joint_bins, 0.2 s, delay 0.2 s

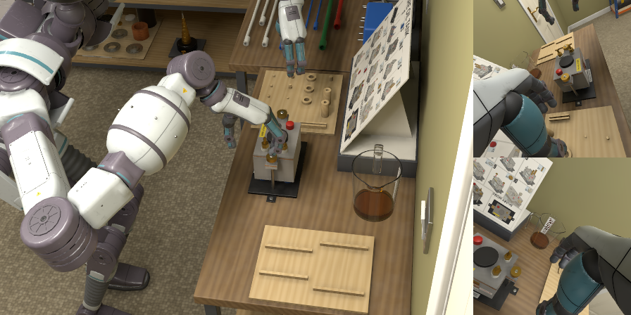R joints 119 61 -71 130 66 -89 66, 641 -204 1077, 1 1 -100, 100 -1 1, 79, tips 21 8 154, 30 108 155, 6 108 154. L joints 142 61 -108 112 112 -52 -21, 672 185 1030, 0 0 -100, -41 91 1, 64, tips 21 -16 153, 34 -100 155, 9 -100 155. Torso joints 381. Base. Camera 934 -1412 2238, -19 69 -70, 98 20 -7

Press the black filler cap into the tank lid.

128 129 129 129 129 128 128 170 128 128 128 128 128 128 128 128 128 129 128 128 129 127 128 129 138 128 128 128 128 128 128 128 128 128 128 128 128 128
